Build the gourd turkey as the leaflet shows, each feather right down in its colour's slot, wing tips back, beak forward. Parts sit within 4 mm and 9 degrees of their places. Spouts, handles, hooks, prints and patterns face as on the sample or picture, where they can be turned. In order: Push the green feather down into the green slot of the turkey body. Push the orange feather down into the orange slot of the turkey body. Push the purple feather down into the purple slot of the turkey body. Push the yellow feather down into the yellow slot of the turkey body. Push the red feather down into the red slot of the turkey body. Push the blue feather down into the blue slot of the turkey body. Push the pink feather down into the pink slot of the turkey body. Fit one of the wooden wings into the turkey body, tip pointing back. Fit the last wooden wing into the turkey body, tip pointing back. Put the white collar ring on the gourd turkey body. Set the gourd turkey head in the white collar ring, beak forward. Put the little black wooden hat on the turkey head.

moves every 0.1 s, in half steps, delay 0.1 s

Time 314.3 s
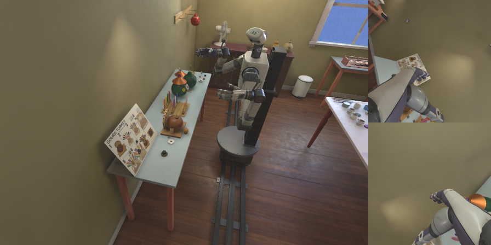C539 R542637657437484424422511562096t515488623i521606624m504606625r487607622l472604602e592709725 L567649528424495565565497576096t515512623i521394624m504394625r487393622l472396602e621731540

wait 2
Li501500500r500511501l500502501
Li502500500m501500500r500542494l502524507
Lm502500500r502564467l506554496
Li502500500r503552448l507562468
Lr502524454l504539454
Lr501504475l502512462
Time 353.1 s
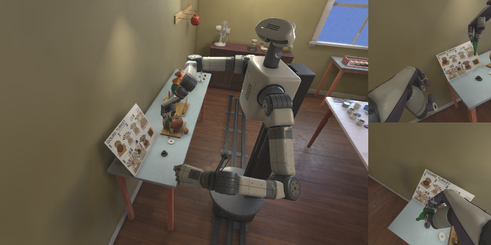C539 R484662459505595468401508510000t516539624i525554625m507555625r490543556l478542551e520622555 L505670375478588541591534476012t517473606i518434608m507456574r490459566l479461560e607672366

hold
hold
R500486500
R500470500
R498456501504500501500
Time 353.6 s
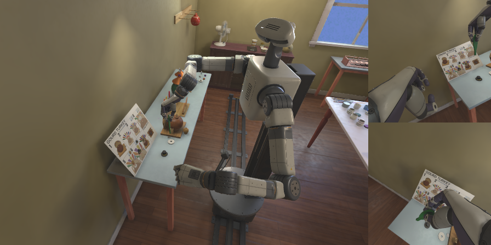C539 R484661460505595468401508510000t516539624i525554625m507555625r490543556l478542551e520621555 L505669375478588541591534476012t517473606i518434608m507456574r490459566l479461560e607672366

R497454503510500499500
R492474515522502497500
R486498529532502496500
R480530544541502496500
R476550551542502495500
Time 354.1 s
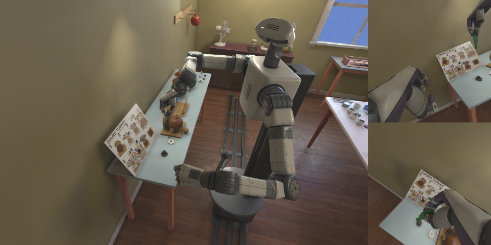C539 R483654463505598480401508512000t516539624i525554625m507555625r490543556l478542551e519615552 L505669375478588541591534476012t517473606i518434608m507456574r490459566l479461560e607672366

R475562556541502496500e499494482
R475566556541502496500
R475568556541502496500
R477566553541502496500
R477570553541502496500
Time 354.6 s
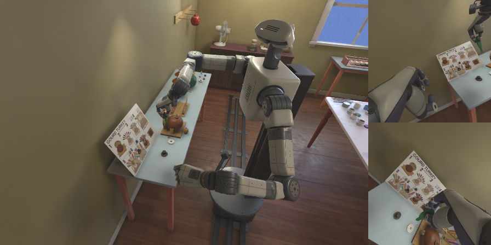C539 R477670478509598517402507516000t516539624i525554625m507555625r490543556l478542551e519614547 L505669375478588541591534476012t517473606i518434608m507456574r490459566l479461560e607673366

R475568556541502496500
R475570556541502496500
R475568556541500496500e501522464
R477570553541500496500
R475570556541502498500
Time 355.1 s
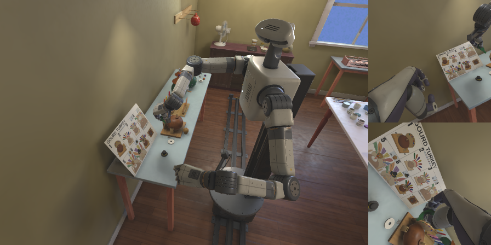C539 R471685492513587548402504519000t516539624i525554625m507555625r490543556l478542551e519620541 L505669375478588541591534476012t517473606i518434608m507456574r490459566l479461560e607672366

R477574555541502498500e509560462
R475570556541502498500e513574467
R477570555541500496500e517584467
R480566556539500496500e522584470
R489548547527500498500e519566488
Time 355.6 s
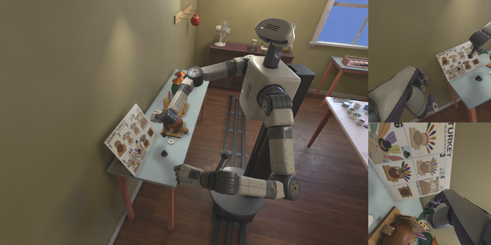C539 R465702507516566574402500521000t516539624i525554625m507555625r490543556l478542551e521634532 L505670375478588541591534476012t517473606i518434608m507456574r490459566l479461560e607672366

R499534538515500500500e512546505
R503516522e504524511
hold
R500500500500500500500
hold
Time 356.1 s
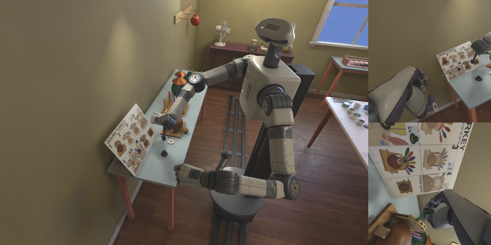C539 R465707513517558580402499522000t516539624i525554625m507555625r490543556l478542551e524643531 L505669375478588541591534476012t517473606i518434608m507456574r490459566l479461560e607672366

hold
R501502504504500501500
R500502508506500500500e503512497
R500504508506500500500e506516498
R500504508e503516503
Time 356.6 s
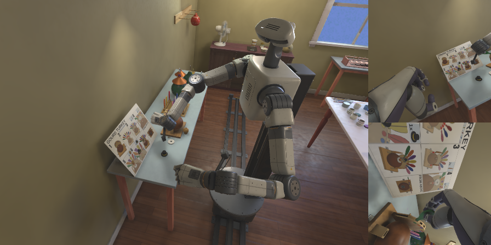C539 R465707514517556581402498522000t516539624i525554625m507555625r490543556l478542551e524644531 L505669375478588541591534476012t517473606i518434608m507456574r490459566l479461560e607672366

R502506508e502512508
R503506510e504514511
R503506510e504514511
R504508511e504514513
R504508513e503512516
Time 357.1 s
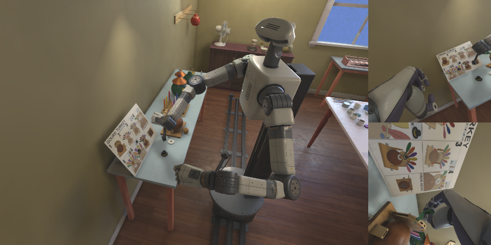C539 R465709516517555581402498522000t516539624i525554625m507555625r490543556l478542551e525647533 L505669375478588541591534476012t517473606i518434608m507456574r490459566l479461560e607672366

R502506514
hold
hold
hold
R502506508t504517494m499491496
R505510515t504517493
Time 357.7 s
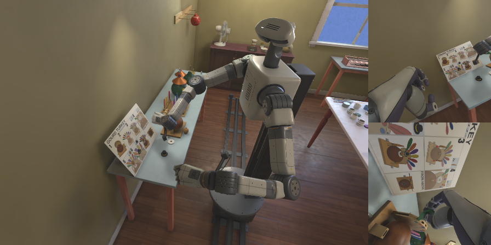C539 R466710518517555582402498522000t516539624i525554625m507555625r490543556l478542551e526649535 L505669375478588541591534476012t517473606i518434608m507456574r490459566l479461560e607672366

R506514521m498491495
R506512519t503518493i497491496
R504508513
hold
hold
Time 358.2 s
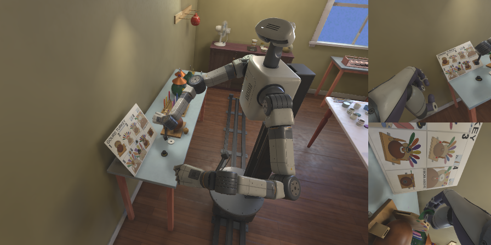C539 R467712521516556582402498521000t516539624i524554625m505554624r490543556l478542551e526650538 L505669375478588541591534476012t517473606i518434608m507456574r490459566l479461560e607672366

hold
R501502504t502513495i498493497m500494497
R501502502t501504498i500498499m500498499
R500502500t500499500i500501500m500501500
R500500500t500497500i500503500m500503500
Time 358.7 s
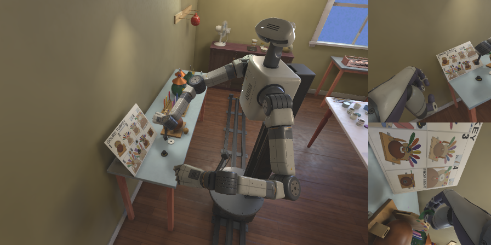C539 R467712521517555582402498521001t516539624i523555625m505554624r490543556l478542551e526650538 L505669375478588541591534476012t517473606i518434608m507456574r490459566l479461560e607672366

Rt500495500i500505500m500505500
R499498498t500490500i500510500m500511500r500498504l501498504
R495490485i500508500m501508500l500499503
R492480469t500495500r500498507l501498506
R490462459494500500500m501501501r500500504
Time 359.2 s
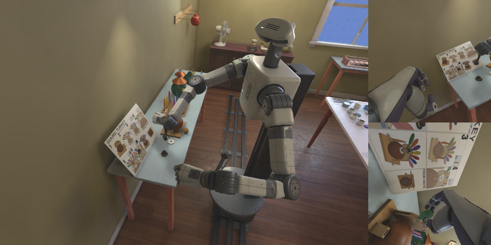C539 R466711519517555581402498522021t515529624i524565625m506565624r490541559l478540554e526650537 L505669375478588541591534476012t517473606i518434608m507456574r490459566l479461560e607672366

R486450462485498500500r500500504l500500503
R482448489471496503500l500500502
R479458521464496505500r500500502l500500502
R477474555460496506500r500500502
R476490572458496507500
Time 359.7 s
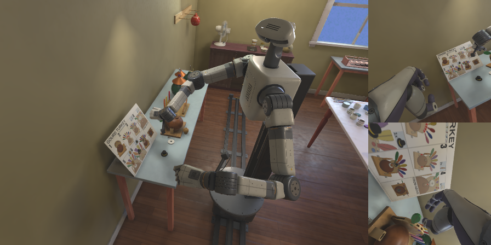C539 R462701516514570570402500520022t515528624i524565625m506565625r490541564l478539559e524644542 L505669375478588541591534476012t517473606i518434608m507456574r490459566l479461560e607672366

R478502584458496505500r500499501
R478508591459496504500
R477512595459494504500
R475514596458494507500
R475512596458494507500
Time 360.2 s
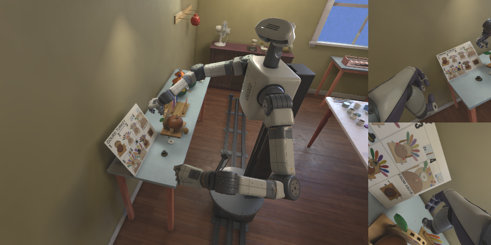C539 R456703535509590544401502515022t515528624i524565625m506565625r490540566l478539559e529644571 L505669375478588541591534476012t517473606i518434608m507456574r490459566l479461560e607672366

R476512598458496507500
R476512598458496505500
R477514595458496505500
R477516595460496506500
R478514591462496505500
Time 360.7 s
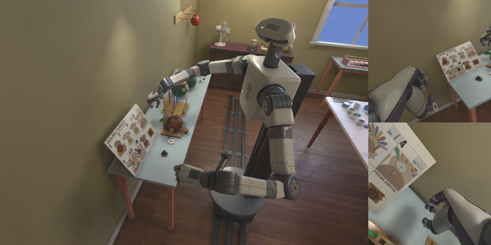C539 R450706556504599511401503511022t515528624i524565625m506565625r490540566l478539559e541645592 L505669375478588541591534476012t517473606i518434608m507456574r490459566l479461560e607672366

R481512575468496506500
R486506555476496505500
R492504530487498504500
R497502511
hold
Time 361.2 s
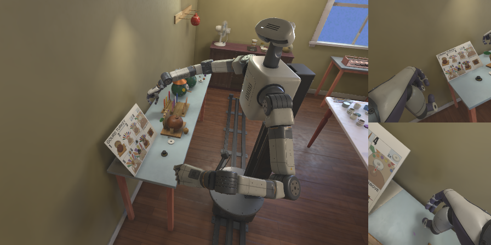C539 R447708569500600490400501507022t515529624i524565625m506565625r490540566l478539559e548645599 L505669375478588541591534476012t517473606i518434608m507456574r490459566l479461560e607672366

hold
R500500500
B500498495
B498491481
B495482462
B494476450
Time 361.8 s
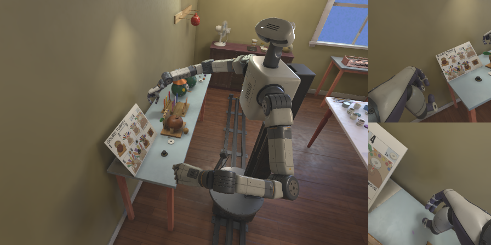C539 R448708573500600491400501510022t515529624i524565625m506565625r490540566l478539559e550645602 L503670378479588542591534475012t517473606i518434608m507456574r490459566l479461560e605672368

B496476450
B498482463
B499492482
hold
hold
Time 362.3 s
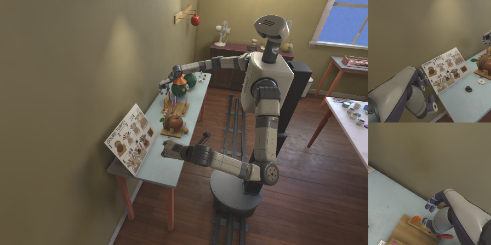C539 R465709609499599490403501524022t515529624i524565625m506565625r490540566l478539559e570645621 L491669407485589543586533462012t517473606i518434608m507456574r490459566l479461560e591672381

hold
hold
hold
hold
hold
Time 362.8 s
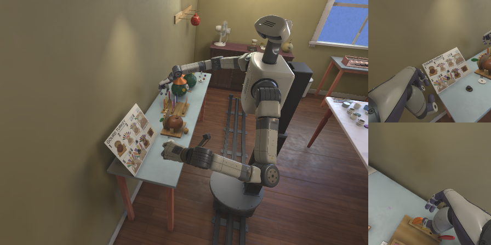C539 R464709607499600491403501523022t515529624i524565625m506565625r490540566l478539559e569645620 L492669405485589544586534462012t517473606i518434608m507456574r490459566l479461560e591672380

hold
hold
hold
hold
Re501508497
